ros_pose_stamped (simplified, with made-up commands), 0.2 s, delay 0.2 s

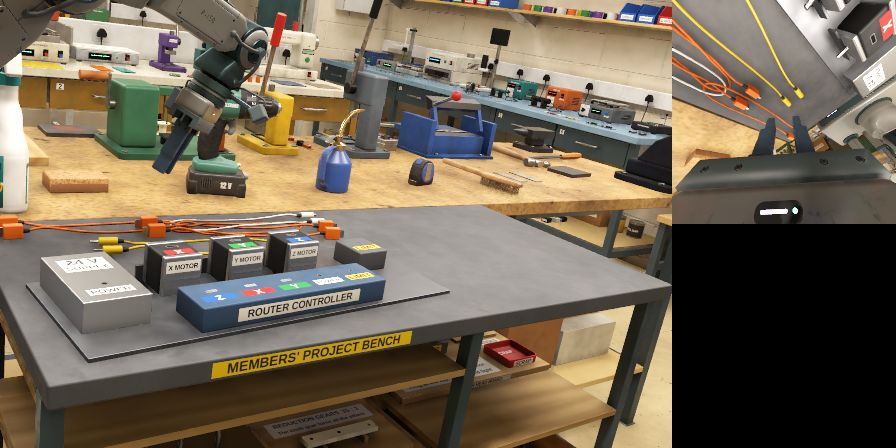R 536 174 134, -44 8 -90, -59 -77 22, 24. Base. Camera 110 -858 398, 58 77 -28, 82 -56 15
pose: {position: {x: 0.5357, y: 0.1736, z: 0.1338}, orientation: {x: 0.914, y: -0.334, z: -0.225, w: 0.041}}
gripper: {position: 0.0235}
base: {forward: 0.0000, left: 0.0000, turn_left: 0.000}

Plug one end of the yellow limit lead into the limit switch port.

pose: {position: {x: 0.4836, y: 0.1520, z: 0.0885}, orientation: {x: 0.932, y: -0.119, z: -0.342, w: -0.010}}
base: {forward: 0.0001, left: 0.0000, turn_left: 0.000}
